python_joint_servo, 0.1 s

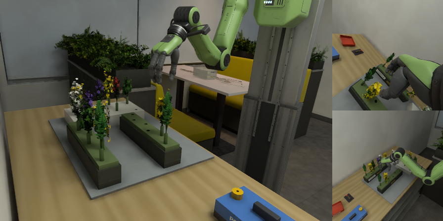R joints 21 -1 107 -87 -2, 576 -146 277, 7 0 -100, 100 3 7, 53, tips 15 13 125, 24 81 125, 6 81 125, -10 40 66. Torso joints 927. Base. Camera 1159 344 439, -73 -60 -33, -65 76 6
arm.servo_j([0.363, -0.019, 1.874, -1.523, -0.027])
arm.gripper.move(0.053)
arm.move_thumb(0.015, 0.013, 0.125)
arm.move_index(0.024, 0.081, 0.125)
arm.move_middle(0.006, 0.081, 0.125)
arm.move_ring(-0.010, 0.040, 0.066)
torso.move(0.927)
base.move(0.000, 0.000, 0.000)

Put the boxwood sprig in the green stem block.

arm.servo_j([0.362, -0.019, 1.875, -1.521, -0.030])
arm.move_middle(0.006, 0.081, 0.126)
base.move(0.000, 0.000, -0.002)
